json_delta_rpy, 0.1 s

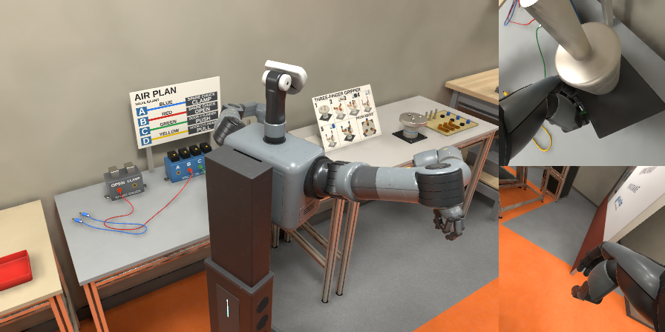R 325 -468 253, 5 -1 -100, -36 -93 -1, 30, tips 17 23 123, 26 70 124, 6 70 124, -13 40 66. L 600 513 58, 42 -10 -90, 88 -19 43, 8, tips 16 -34 124, 25 -59 124, 6 -58 124, -14 -43 56. Base. Camera -799 -661 1075, 64 57 -52, 67 -74 0

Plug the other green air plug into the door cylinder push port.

{"left": {"grip": 0.00}}
